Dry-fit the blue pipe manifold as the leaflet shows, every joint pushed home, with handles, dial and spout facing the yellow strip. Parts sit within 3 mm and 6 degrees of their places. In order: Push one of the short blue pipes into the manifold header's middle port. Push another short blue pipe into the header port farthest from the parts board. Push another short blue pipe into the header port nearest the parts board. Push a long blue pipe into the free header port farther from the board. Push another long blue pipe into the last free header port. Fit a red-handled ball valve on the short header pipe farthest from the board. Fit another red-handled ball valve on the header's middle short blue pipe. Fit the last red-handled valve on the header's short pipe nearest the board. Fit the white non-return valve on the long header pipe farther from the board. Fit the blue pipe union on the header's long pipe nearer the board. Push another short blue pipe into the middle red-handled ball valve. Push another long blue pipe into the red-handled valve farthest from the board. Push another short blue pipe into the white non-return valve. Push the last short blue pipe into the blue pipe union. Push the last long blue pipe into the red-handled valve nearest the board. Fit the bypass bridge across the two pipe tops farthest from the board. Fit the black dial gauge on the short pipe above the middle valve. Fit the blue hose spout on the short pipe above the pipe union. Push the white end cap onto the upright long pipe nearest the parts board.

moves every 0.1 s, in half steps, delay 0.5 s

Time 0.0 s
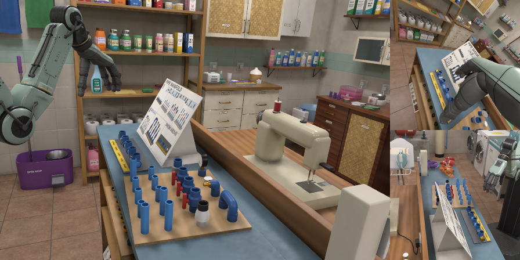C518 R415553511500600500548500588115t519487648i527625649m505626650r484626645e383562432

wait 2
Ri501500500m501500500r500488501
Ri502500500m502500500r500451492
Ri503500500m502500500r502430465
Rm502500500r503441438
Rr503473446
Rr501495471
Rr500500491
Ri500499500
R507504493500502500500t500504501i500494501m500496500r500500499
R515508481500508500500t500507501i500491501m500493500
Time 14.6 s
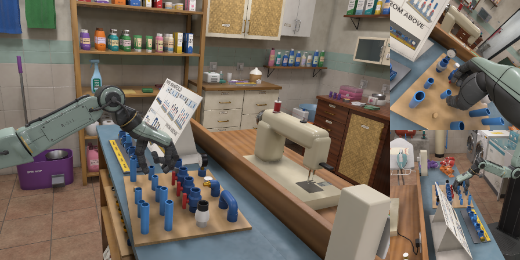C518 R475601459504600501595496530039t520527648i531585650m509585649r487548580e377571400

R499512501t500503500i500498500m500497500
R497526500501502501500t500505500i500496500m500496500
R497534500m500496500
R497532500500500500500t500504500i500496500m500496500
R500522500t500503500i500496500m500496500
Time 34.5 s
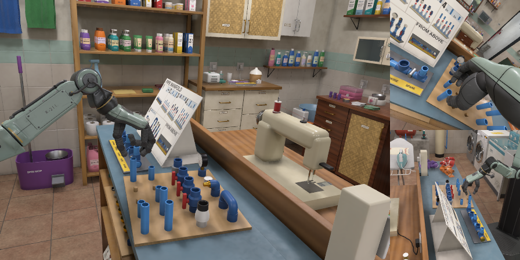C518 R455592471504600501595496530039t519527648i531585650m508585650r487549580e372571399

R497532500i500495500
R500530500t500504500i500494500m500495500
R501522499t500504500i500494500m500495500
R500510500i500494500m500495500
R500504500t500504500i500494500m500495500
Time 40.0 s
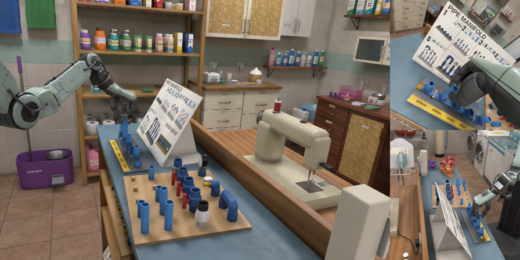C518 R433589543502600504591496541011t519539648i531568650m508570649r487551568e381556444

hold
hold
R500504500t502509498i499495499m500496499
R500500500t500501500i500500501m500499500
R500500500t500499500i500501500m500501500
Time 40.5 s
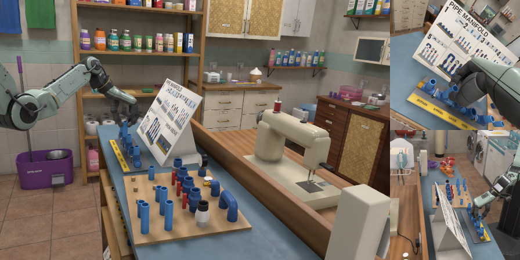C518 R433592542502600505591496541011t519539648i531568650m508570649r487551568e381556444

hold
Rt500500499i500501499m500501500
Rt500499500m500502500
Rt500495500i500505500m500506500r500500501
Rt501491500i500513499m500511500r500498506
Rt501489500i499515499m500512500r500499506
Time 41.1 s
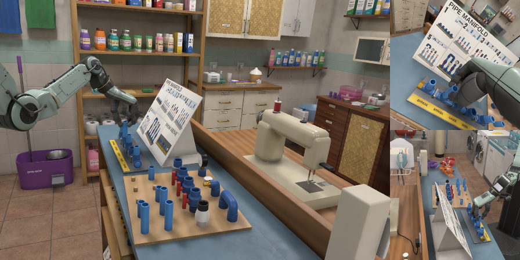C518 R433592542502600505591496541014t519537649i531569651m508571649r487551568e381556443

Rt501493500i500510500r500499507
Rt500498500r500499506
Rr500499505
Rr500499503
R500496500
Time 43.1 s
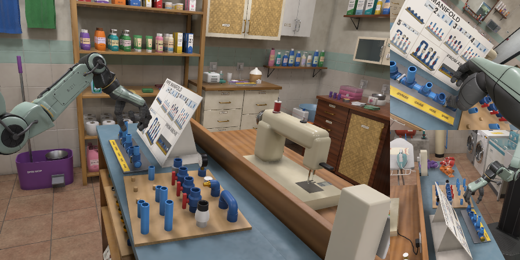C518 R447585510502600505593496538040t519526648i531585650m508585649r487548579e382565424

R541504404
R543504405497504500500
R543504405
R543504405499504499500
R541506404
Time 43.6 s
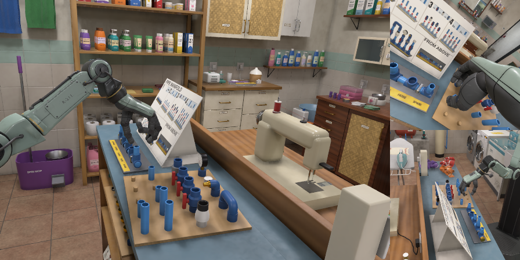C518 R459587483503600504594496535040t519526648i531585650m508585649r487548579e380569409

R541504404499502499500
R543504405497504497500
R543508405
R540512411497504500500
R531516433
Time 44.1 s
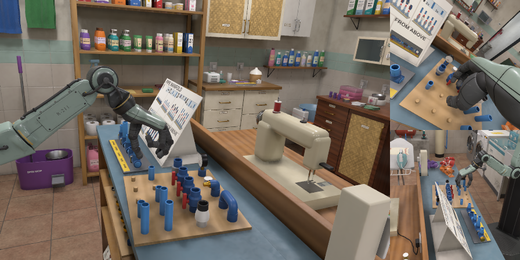C518 R472588453503600503595496532040t519526648i531585650m508585649r487548579e377571399

R519520457
R507514481
R501504496
hold
hold
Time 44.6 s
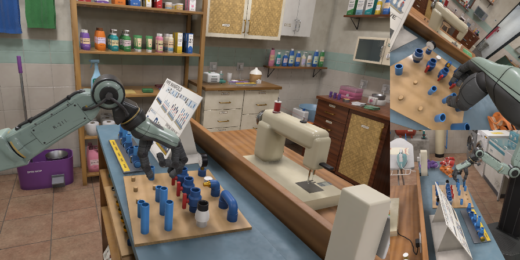C518 R483591429503600502595496530040t519526648i531585650m508585649r487548579e378571395

hold
hold
hold
R500514503t500502500i500496500m500497500
R500526503t500504500i500495500m500496500
R501532501i500495500m500496500
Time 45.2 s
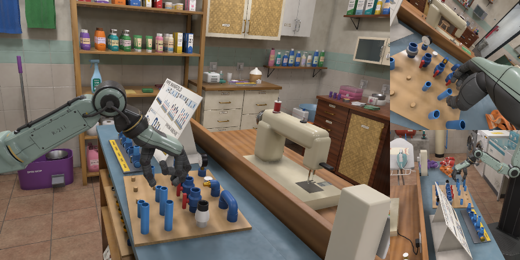C518 R484592427504600502595496530040t519526648i531585650m508585649r487548579e378571395

R501530501t500503500i500495500m500496500
R500522500t500503500i500495500m500496500
R500510500i500495500m500496501
R500504500t500503500i500495500m500496500
Rt500503500i500495500m500495500
Rt500503501i500495500m500495500
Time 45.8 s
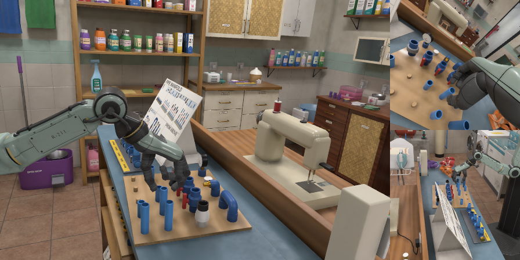C518 R484598427503600501595496530032t519530648i531580650m508581649r487548579e376571394

Rt500504500i500494500m500495500
Rt500504500i500494500m500495500
Rt500505500i500494500m500495500
Rt500501500i499498500m500499500
Rt501508498i499496498m500498498r500500499
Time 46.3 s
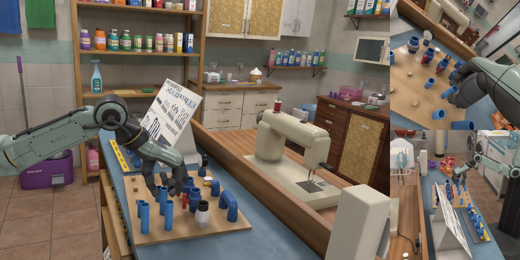C518 R484600427504600502595496530022t520533648i531573650m508575650r487548579e375571394

R500498500t502516495i498494497m500494497r500500497
R500484500t502520493i498491496m499492496r500500496
R500466500
R497452506t502518495i498489497m499490496r500500497
R493446516i498490496r500500497
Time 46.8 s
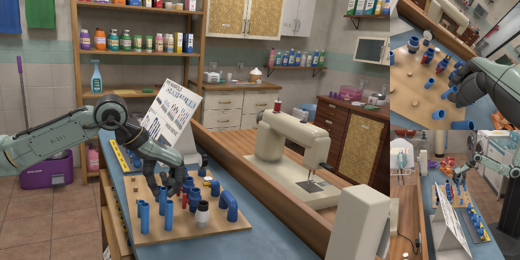C518 R484600427504600502595496530013t519536649i531567651m508570650r487548579e375571394

R483444541499498499500r500500497
R469446567r500501497
R461460587500496500500
R459476596t502519494r500501497
R456484599501496501500
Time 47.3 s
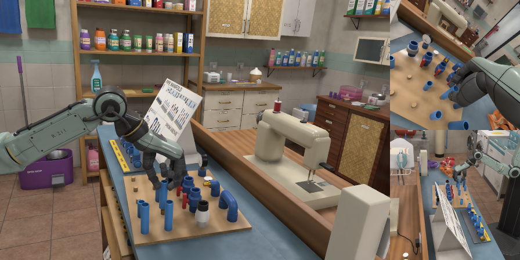C518 R484594428504600502595496530010t519539648i531566650m508570650r487548575e377571395

R456486599501494501500
R457486597t503519494r500501498
R456486599501496501500
R456486599501494501500
R457486597500494500500
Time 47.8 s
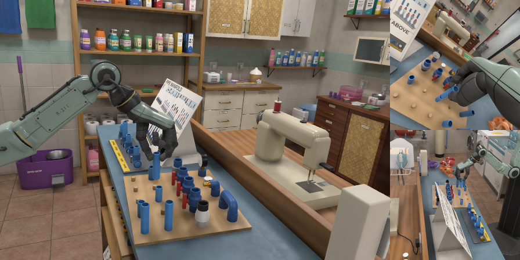C518 R476582447505600501595495531010t519538648i531565650m508569650r487549570e380570399

R457486597500496500500
R456486599501496501500
R456488599501494501500
R457492597
R461510590501496501500
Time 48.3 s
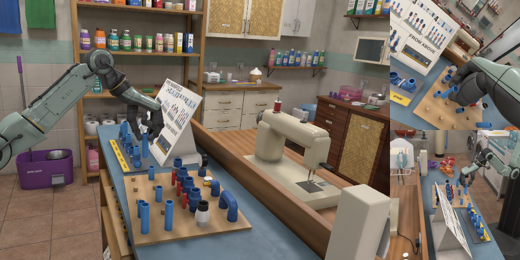C518 R462577477504600501593495536010t519539648i531565650m508569650r487551567e383568411

R465528577
R477540547
R491542521503498500500
R499528504
hold
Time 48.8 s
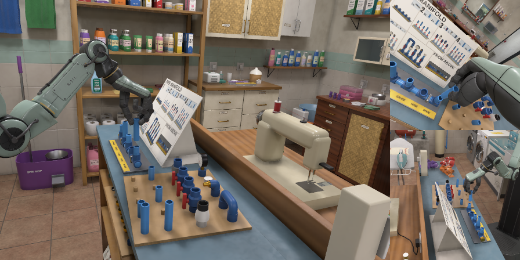C518 R451575502504600501592496539010t519539648i531565650m508569650r487551567e384565423

R500500497500500500500
hold
hold
R500500500
hold
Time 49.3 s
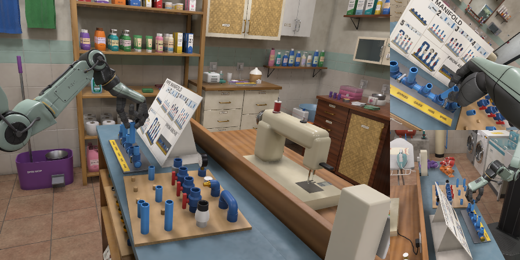C518 R446583513504600502591496541010t519539648i531565650m508569650r487551567e383564426

hold
R500508503499500501500
R500516503496500502500
R500518503
R499516501
R500514500
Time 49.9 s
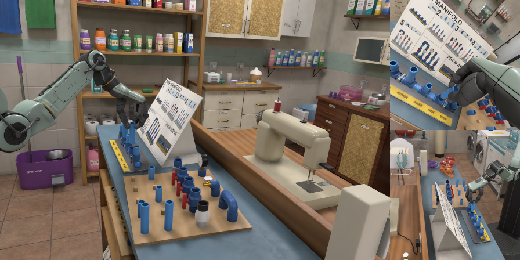C518 R446584513504600502591496541010t519539648i531565650m508569650r487551567e383564426

R500514500
R500518500
R500520500
R500518500
R499514499
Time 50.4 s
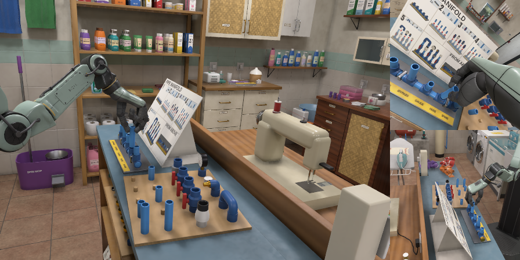C518 R446588514503600500591497541010t519539648i531565650m508569650r487551567e382564427

R499508499
hold
hold
R501502499t502510498i499496499m500495498r500501500
R501498499t501500500i500500501m500499500r500500499
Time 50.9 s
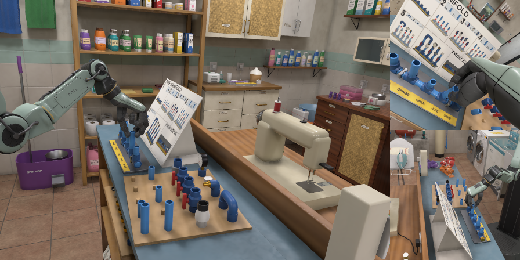C518 R446592514503600500591497541010t519539648i531565650m508569650r487551567e382565425

Rt500499500i500501500m500501500r500499500
Rr500499500
Rt500500499i500501499m500501499
Rm500501500
Rt500496500i500505500m500506500r500500501
Rt500492500i500514500m500511500r500499506
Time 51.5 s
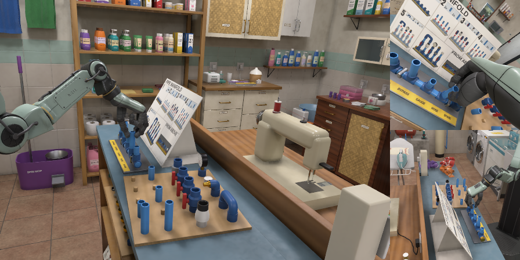C518 R446592514503600500591497541012t520537649i532567651m508570650r487551567e382565425

Rt500490500i499517500m500513500r500499508
Rt500490500i499515500m500511500r500500508
Rt500491500i499510500m500509500r500499506
Rt500495500r500499504
Rt500499500r500499503
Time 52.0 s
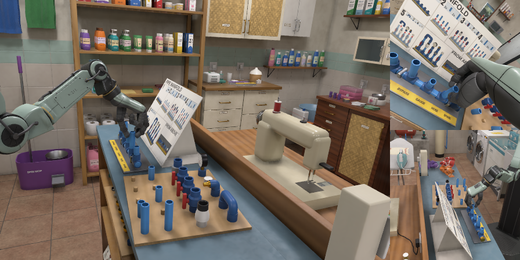C518 R446592514503600500591497541019t519534648i532570650m508574650r487550568e382565425

hold
R500490500
R500474500
R510468490500496500500
R526472475500492500500
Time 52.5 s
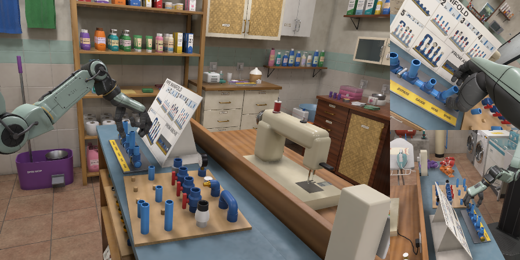C518 R446592514503600500591497541049t519522648i531589650m508589650r487548578e382565425

R547484456500488500500
R565498437500482500500
R574506427501478501500
R579510426501478501500
R577512427501480499500
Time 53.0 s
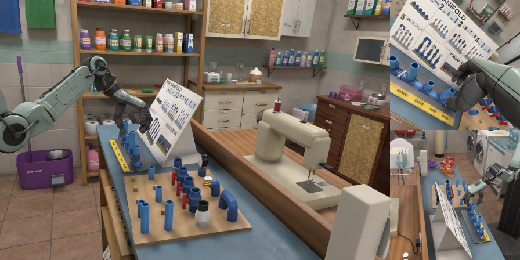C518 R447587512503600500590497543049t519522648i531590650m508590650r487548580e383564425

R576512426501480499500
R576512426501480499500
R577510427501478499500
R577512427500478500500
R576516429500480500500
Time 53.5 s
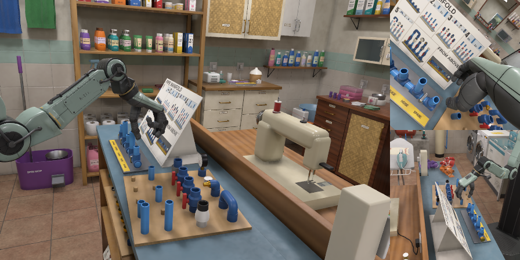C518 R464587496502600501582497557049t519522648i531590650m508590650r487548580e388566417

R561520442501484499500
R541524459501488499500
R522518480
R507508493
R500502500499500499500
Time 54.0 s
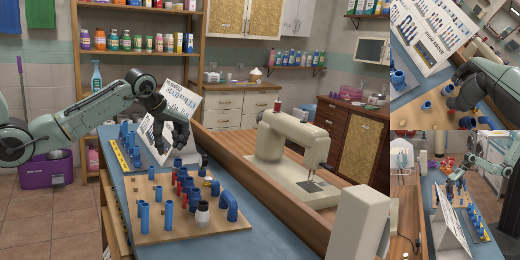C518 R488591474502600503567496574049t519522648i531590650m508590650r487548580e400564409

hold
hold
hold
hold
R497514500t500502500i500499500m501498500
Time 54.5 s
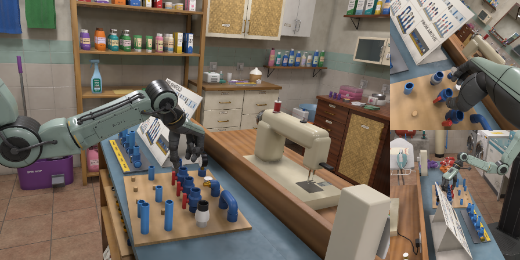C518 R496595466502600504561495579049t519522648i531590650m508590650r487548580e403563407

R497528500t500505500i500496500m501495500
R499532499
R500530500t500504500i500496500m500495500
R500522500t500503500i500496500m500495500
R500512500t500503500i500496500m500495500
Rt500503500i500496500m500495500
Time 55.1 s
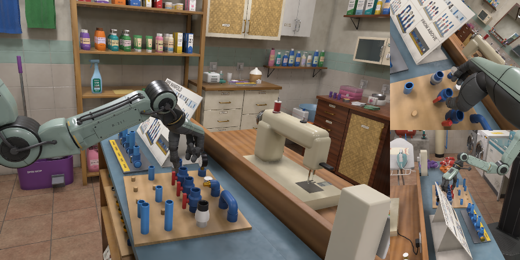C518 R496597466503600504561496579047t519523648i530589650m508589650r487548580e402564407

Rt500503500i500496500m500495500
Rt500503500i500496500m500495500
Rt500504500i500496500m500495500
Rt500504500i500496500m500495500
Rt500501500i500496500m499500500
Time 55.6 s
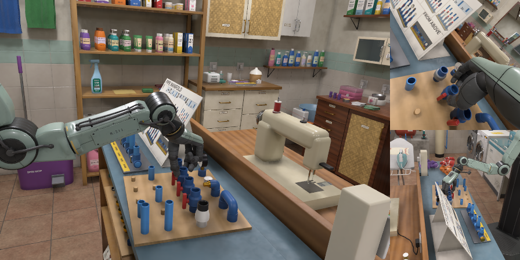C518 R496603466503600504561495579035t519529648i530583650m509582650r487548580e401564406

Rt500499500i500496500
Ri500496500m500501500
Rt500506499i500499500m500497499
Rt501513497i499498499m500494498r500500497
R500498500t501511498r500500496
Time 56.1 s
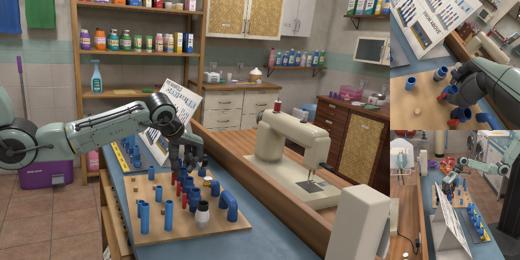C518 R496603466503600504561495579024t520533649i530576650m509575650r487548580e401564406

R500484500t501510498i499496498
R500466500t500511497i500495498m500493497r500500496
R500446500t500512497i500494498
R497430503t500513497r500500497
R490416513t500514496i499494498m499492497r500501497
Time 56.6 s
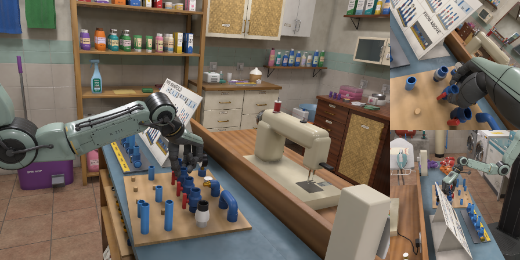C518 R496603466503600504561495579022t520534648i531575650m508575650r487548579e401564406

R481412526t501516496i498493498m499491497r500501497
R464426546499498501500t501518495i498492498m500490496r500501497
R449448565499496501500m500490496r500501497
R443470575
R440484581500496500500r500502498
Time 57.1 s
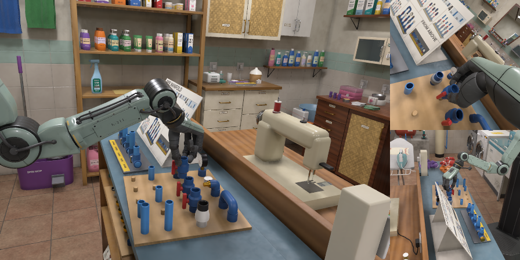C518 R495590467503600504561495579020t520535648i531574649m508574650r487548573e404563408

R437492581
R438492579501496501500
R438492579
R440492581501496501500
R439492582
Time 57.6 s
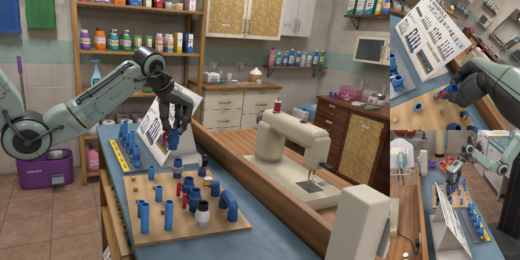C518 R483575482503600503560496580020t520535648i530574650m508574650r487550568e403561416

R438492579500498500500
R438494579500496500500
R437492581
R438492579501496499500
R438492579
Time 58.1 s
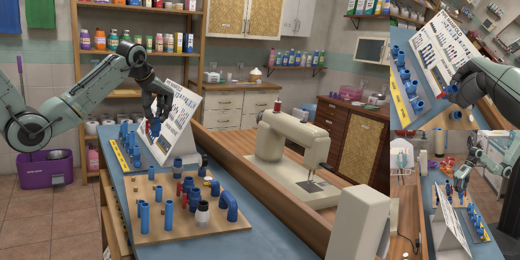C518 R468573503502600503557496582020t520535648i530574650m508574650r487551567e399561423

R438492579501496501500
R438492579501496501500
R437494581
R438500579501496499500
R444518571
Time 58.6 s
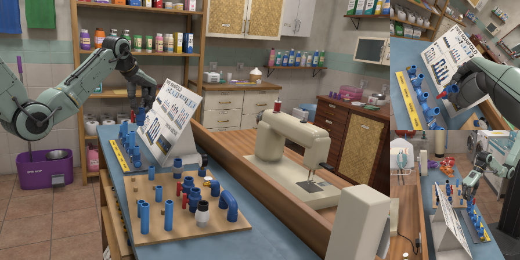C518 R450571525503600503555496584020t520535648i530574650m508574650r487551567e394558434

R455534559501498501500
R473542535
R489540514
R499528501
hold
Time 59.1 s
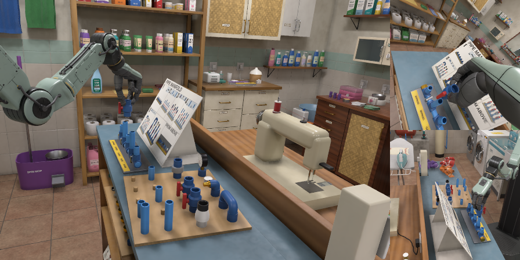C518 R433570548503600503552496585020t520535648i530574650m508574650r487551567e389552447

Rt500517495
hold
hold
hold
hold
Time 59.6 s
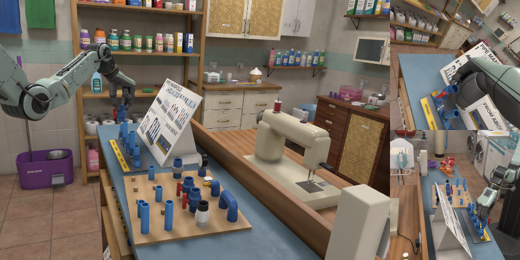C518 R426579557502600503551496586020t520535648i530574650m508574650r487552567e386551450

R500506500500486497500
R499514501500474494500
R501518501501482496500
R503518500501494499500
R501516499
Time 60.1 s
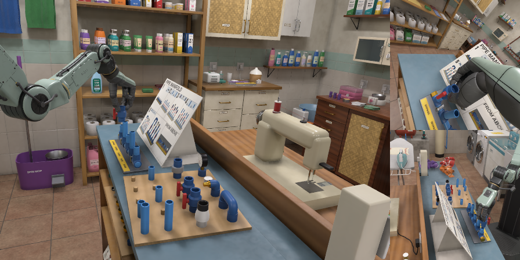C518 R426579557502600504551496586020t520535648i530574650m508574650r487551567e386551450

R499514499
R499516499
R500518500
R500518500
R500514500
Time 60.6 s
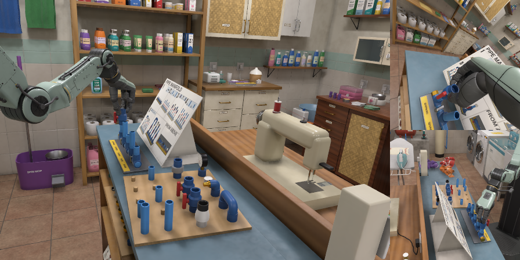C518 R426584557504600504540494592020t520535648i530574650m508574650r487552567e387552448

R500506500
hold
hold
R500502500t500513496i499494498m500492497
R500500500t500504499i500498499m500497499
